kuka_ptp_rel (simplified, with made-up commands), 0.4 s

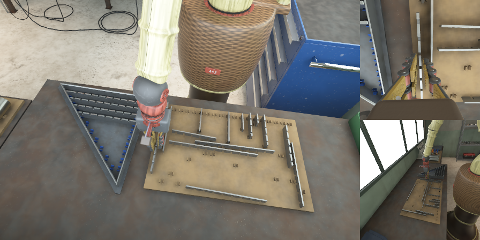R joints 14 30 46 85 0 19 158, 531 -127 49, 0 0 -100, -13 99 0, 12. Torso joints 388. Camera 856 15 714, -55 -11 -83, -26 97 4

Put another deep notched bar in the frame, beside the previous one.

PTP_REL {A1 -0.15, A2 -0.22, A3 0.19, A4 0.25, A5 -0.45, A6 -0.56, A7 0.57}
GRIP(0.0)
